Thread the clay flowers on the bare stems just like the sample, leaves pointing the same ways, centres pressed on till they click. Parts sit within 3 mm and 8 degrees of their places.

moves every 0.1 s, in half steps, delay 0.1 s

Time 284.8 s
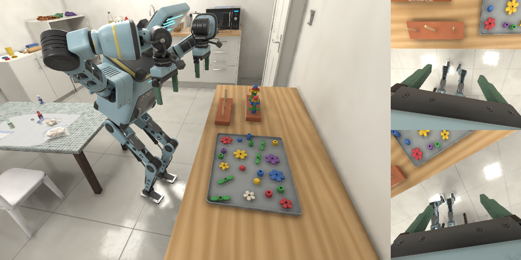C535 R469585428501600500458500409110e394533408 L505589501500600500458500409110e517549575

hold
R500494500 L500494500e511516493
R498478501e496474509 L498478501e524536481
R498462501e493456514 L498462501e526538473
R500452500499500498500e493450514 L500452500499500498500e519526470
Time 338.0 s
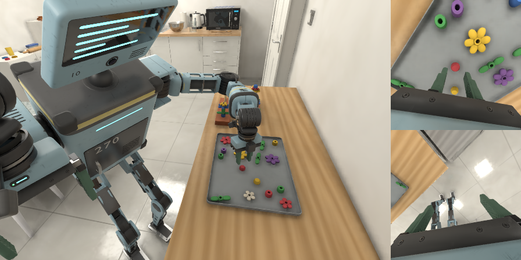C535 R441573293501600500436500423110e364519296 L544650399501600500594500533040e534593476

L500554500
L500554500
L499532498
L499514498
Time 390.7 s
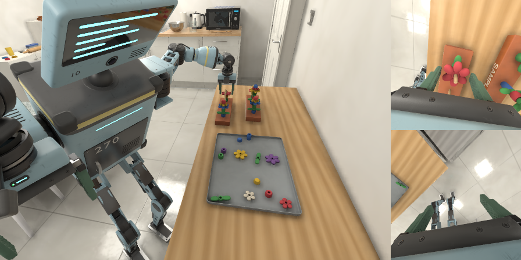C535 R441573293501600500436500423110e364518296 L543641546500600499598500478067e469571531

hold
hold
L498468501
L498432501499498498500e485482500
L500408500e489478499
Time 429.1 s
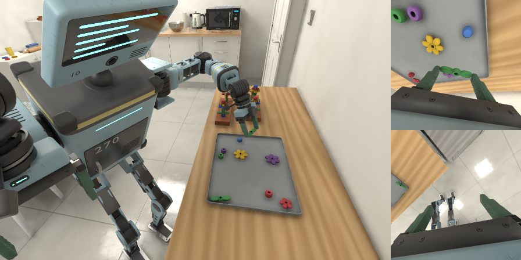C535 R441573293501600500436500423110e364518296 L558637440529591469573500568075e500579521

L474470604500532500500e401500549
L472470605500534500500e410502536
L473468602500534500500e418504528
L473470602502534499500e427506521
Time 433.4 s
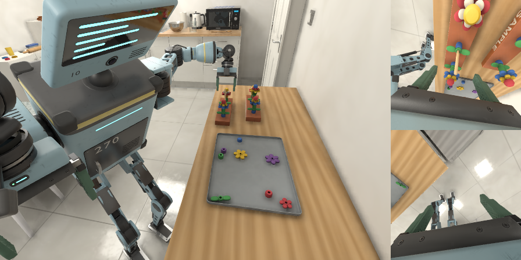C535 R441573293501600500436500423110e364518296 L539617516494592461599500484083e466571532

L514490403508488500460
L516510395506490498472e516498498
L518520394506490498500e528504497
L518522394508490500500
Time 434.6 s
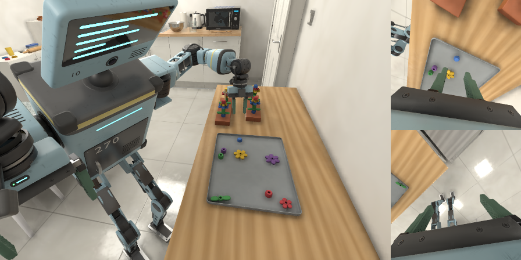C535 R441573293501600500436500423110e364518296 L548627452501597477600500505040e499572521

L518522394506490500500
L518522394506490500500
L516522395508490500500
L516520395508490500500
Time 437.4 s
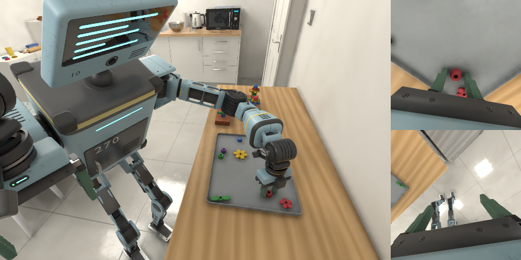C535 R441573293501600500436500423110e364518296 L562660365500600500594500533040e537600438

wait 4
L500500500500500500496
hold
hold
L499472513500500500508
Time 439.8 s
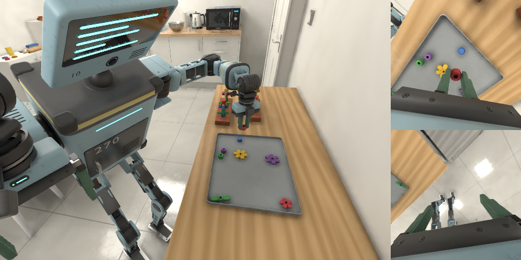C535 R441573293501600500436500423110e364519296 L548631446500600500595500532025e510577513

L483474608e414468558
L482474606e414476550
L482474606
L481474608
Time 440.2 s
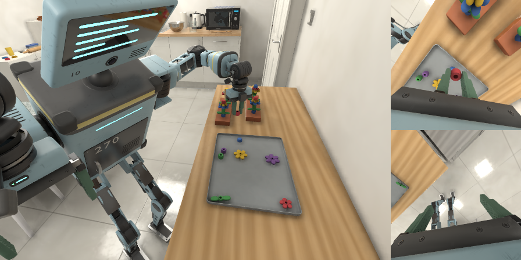C535 R441573293501600500436500423110e364518296 L545626466500600500595500531025e491570525

L482474606
L483472608e421488523
L483472608e426494517
L480474606e435492511
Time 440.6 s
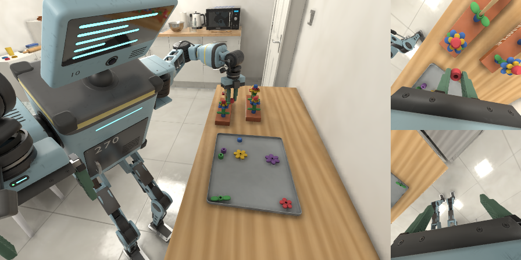C535 R441573293501600500436500423110e364518296 L541620490500600499595500532025e473567530

L482474606e440492508
L483476608e448496505
L482482604500502500500e455498503
L487496584e468500502
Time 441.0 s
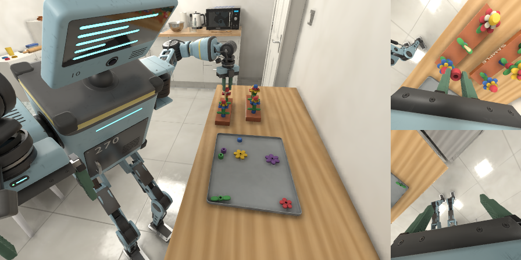C535 R441573293501600500436500423110e364519296 L537615512500600499595500531025e462566532

L491508558e480502501
L496508530e492506502
L498502509502500499500e498502501
hold
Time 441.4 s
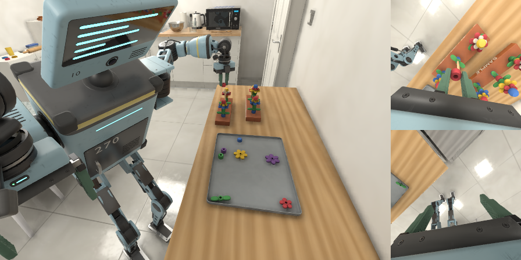C535 R441573293501600500436500423110e364518296 L535616523500600500595500531025e459567532

hold
L509504496500500500509
L517508493
L517510493
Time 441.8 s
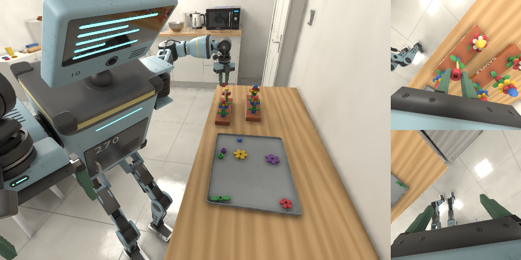C535 R441573293501600500436500423110e364518296 L537617522500600500595500531025e461567532

L509512496
L504520499
L500530500
L500554500
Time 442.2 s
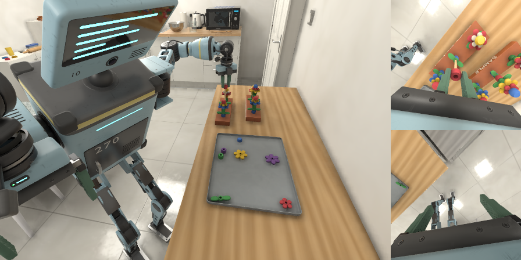C535 R441573293501600500436500423110e364518296 L538620522500600500595500531025e462568532

L500576500e499518502
L500588500e505526503
L500584500e507524502
L500556500
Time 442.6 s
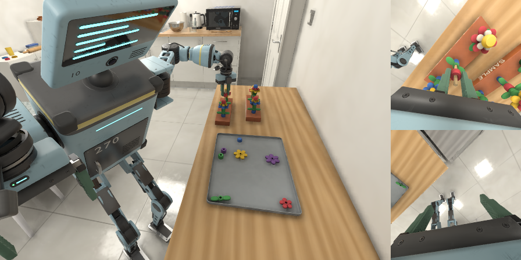C535 R441573293501600500436500423110e364518296 L538636522500600500595500531025e463572532

L500526500500500500511
hold
hold
hold
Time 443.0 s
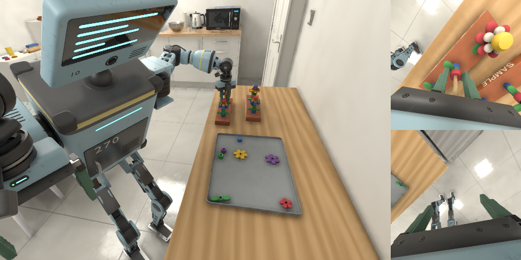C535 R441573293501600500436500423110e364518296 L538642522500600500595500531036e463572532

hold
hold
L500466500
L500430500
L498408494500504500500e491482498
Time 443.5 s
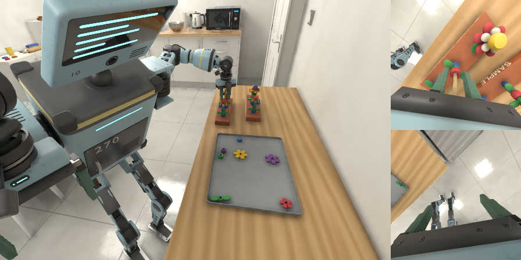C535 R441573293501600500436500423110e364518296 L538632522500600500595500530036e463570532

L498406484500510500490e498488499
L496438452500522500500
L492474415500532500500
L491502395500536500500
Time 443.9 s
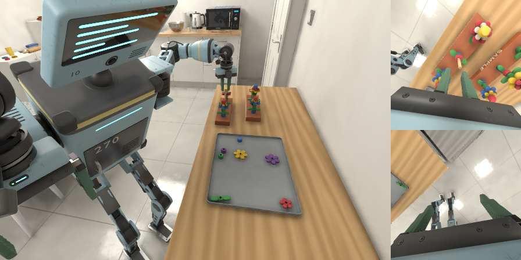C535 R441573293501600500436500423110e364518296 L537621509500600500599500513026e463568532

L489514389500534500500e529508499
L489518387500534500500e537512499
L489518389500534500500e550510493
L489518389498534501500e559506489
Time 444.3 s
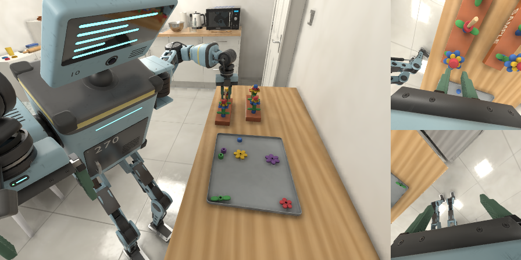C535 R441573293501600500436500423110e364518296 L535625485500600501599500487026e471569531

L489518389498534501500e567512487
L489518387498534501500
L489518389500534500500
L489518389500534500500
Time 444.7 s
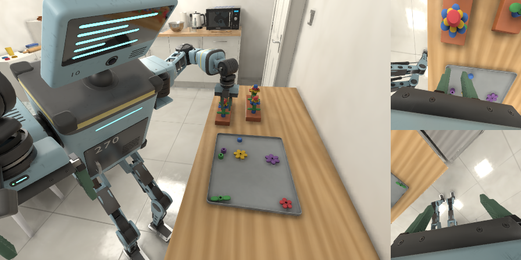C535 R441573293501600500436500423110e364518296 L533628464500600500594500466026e487571527

L489518387500534500500
L489518389498532501500
L489520387498534501500
L489518389500534500500
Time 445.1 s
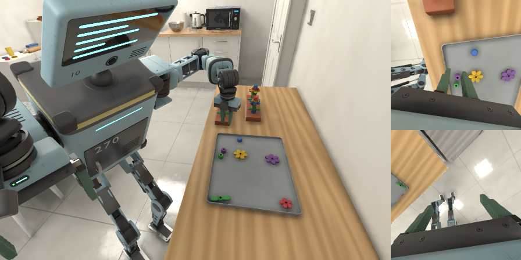C535 R441573293501600500436500423110e364518296 L530632440500600500582500443026e509577514

L489518389500534500500
L489518389500534500500
L489518389500532500500e576530395
L489518387498534501500
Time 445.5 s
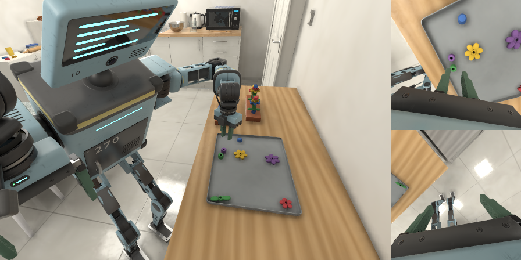C535 R441573293501600500436500423110e364518296 L528636416500600501566501425026e527584493

L489516389498534501500
L488518390500534500500
L490518391499532498500
L489518387498534499500
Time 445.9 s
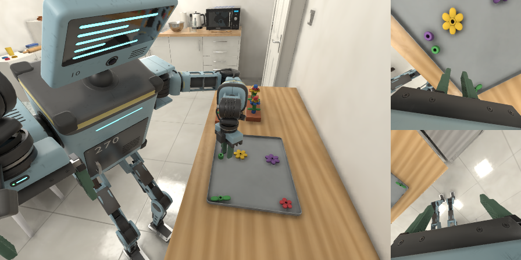C535 R441573293501600500436500423110e364518296 L525640393500600500545500411026e537590468

L489520387498534501500e515514384
L489524389500536500500
L492528399499534498500
L492534423498530499500
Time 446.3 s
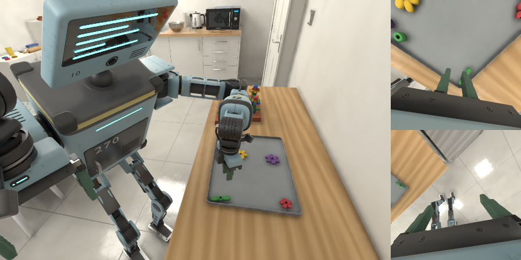C535 R441573293501600500436500423110e364518296 L523645369500600501521501402026e539594444

L496534453498522501500
L499522480500512500500
hold
L500500500
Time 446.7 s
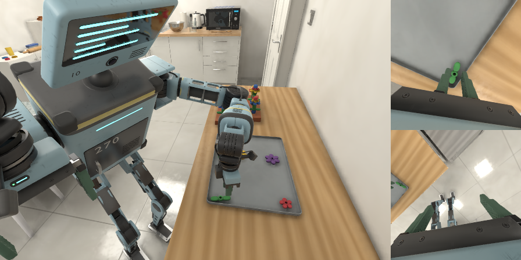C535 R441573293501600500436500423110e364518296 L522650363500600501510501401026e538596438

hold
L500502500498502501505
L490510501498510501500
L480520501500520500500
L476526502500524500500
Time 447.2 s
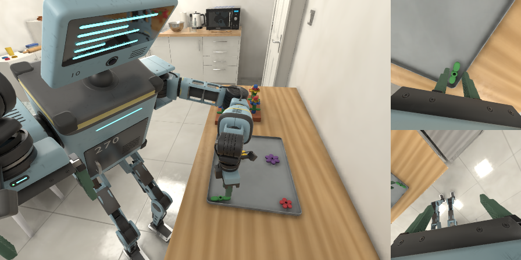C535 R441573293501600500436500423110e364518296 L521651363500600500505500400031e537597438

L478526502500524500500
L485526500500524500500
L494526500500524500500
L500524500500516500500
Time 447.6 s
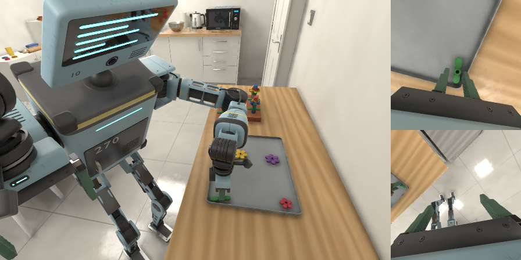C535 R441573293501600500436500423110e364518296 L517657363500600500487500401031e537599438

L500522500
L500514500
hold
hold
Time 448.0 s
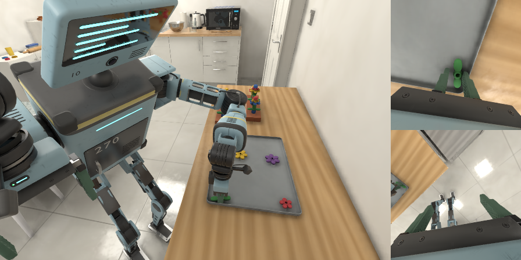C535 R441573293501600500436500423110e364518296 L517660363500600500482500402031e536601438

L501500502500500500487
hold
L500500500
hold
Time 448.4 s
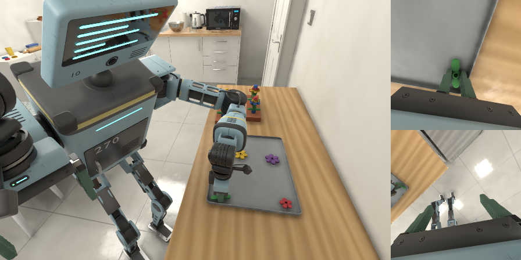C535 R441573293501600500436500423110e364518296 L517660363500600500482500402021e536601438

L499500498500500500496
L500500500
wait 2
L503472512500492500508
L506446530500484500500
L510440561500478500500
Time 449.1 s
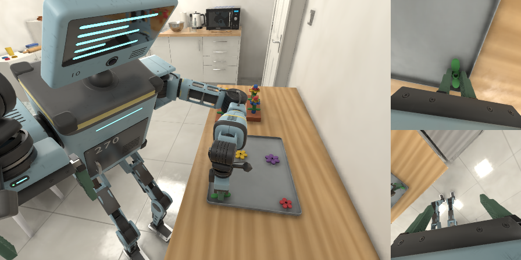C535 R441573293501600500436500423110e364518296 L518655366500600499488499401021e537598441

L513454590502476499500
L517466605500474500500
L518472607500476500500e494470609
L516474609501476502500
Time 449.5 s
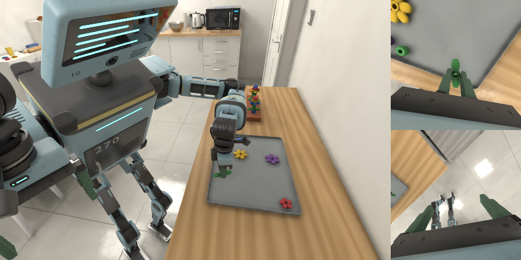C535 R441573293501600500436500423110e364518296 L521646390500600499508499400019e538593462

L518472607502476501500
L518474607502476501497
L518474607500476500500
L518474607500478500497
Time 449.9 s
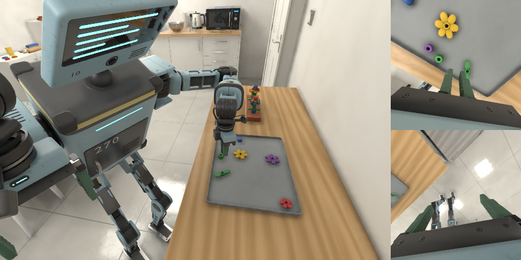C535 R441573293501600500436500423110e364518296 L525641410500600499524499403016e531587487

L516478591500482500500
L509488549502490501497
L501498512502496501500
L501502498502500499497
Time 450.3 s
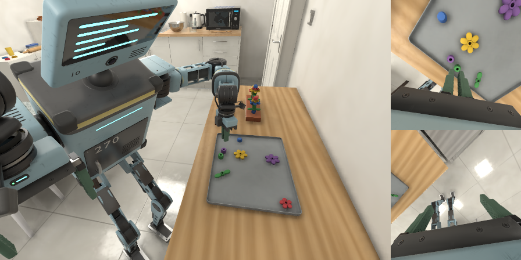C535 R441573293501600500436500423110e364518296 L527638422500600500532500405011e523583499

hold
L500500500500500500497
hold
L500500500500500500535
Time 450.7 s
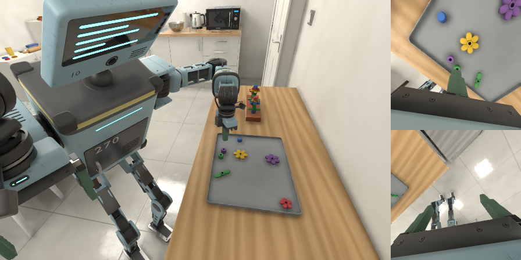C535 R441573293501600500436500423110e364518296 L527638422500600500532500405000e523583499

L497504482
L493510456500498500500
L488518431500494500500
L483522413500492500500
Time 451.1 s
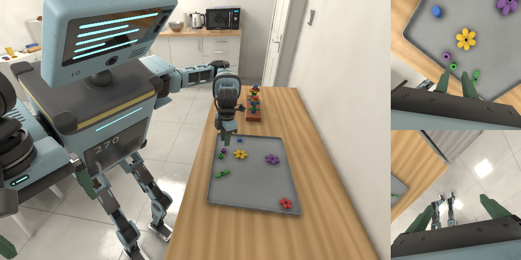C535 R441573293501600500436500423110e364518296 L525640414500600500534500406035e529586491

L484526407500492500500
L484530407500492500500
L487534427500494500500
L490536453498496501500e510518452
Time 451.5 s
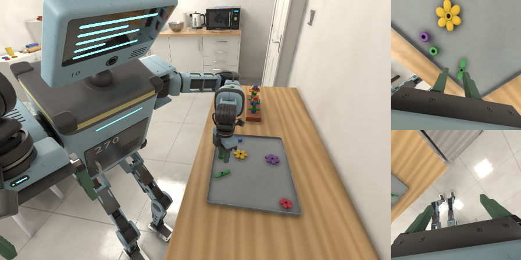C535 R441573293501600500436500423110e364518296 L522646395500600501539501408035e536593471

L494528477
L500512492
hold
hold
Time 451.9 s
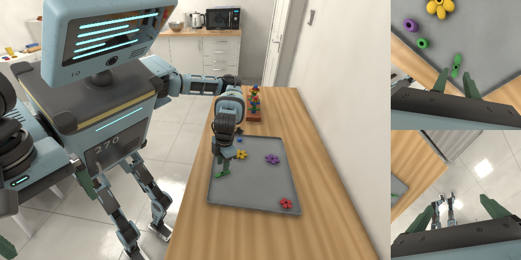C535 R441573293501600500436500423110e364518296 L521650392500600500540500408035e536595468

L500504500500498500500
L500530500500496500500
L500556500499496498500
L500554500
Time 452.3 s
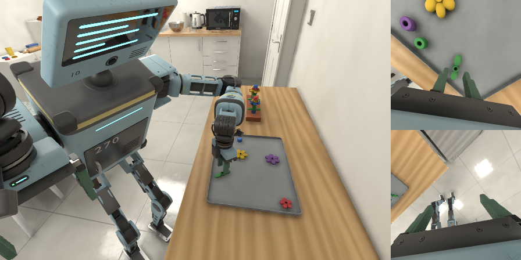C535 R441573293501600500436500423110e364518296 L521656392500600500542500409035e536597468

L500534500
L500514500
hold
hold
